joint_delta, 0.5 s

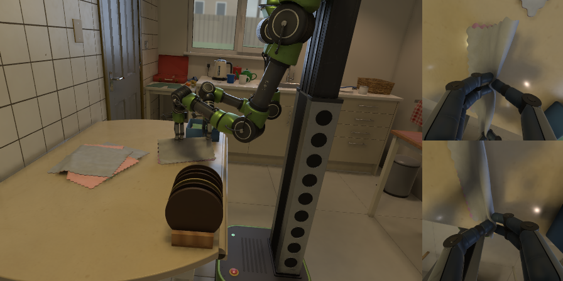R joints -5 -14 122 44 -112 93, 344 -124 875, -1 3 -100, 30 -95 -3, 0, tips 0 -7 142, 12 7 145, -12 8 144. L joints -31 10 97 22 -76 144, 485 -66 875, -1 4 -100, 38 -92 -4, 0, tips 0 6 142, 12 -7 144, -12 -7 144. Torso joints 656. Base. Camera 273 1120 1342, 4 -93 -36, -100 -6 6

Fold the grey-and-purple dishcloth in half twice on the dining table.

R390505569497501615500t500515492i500486494m500488495 L549451628533422488500t500484491i500512494m500513494 B500500500
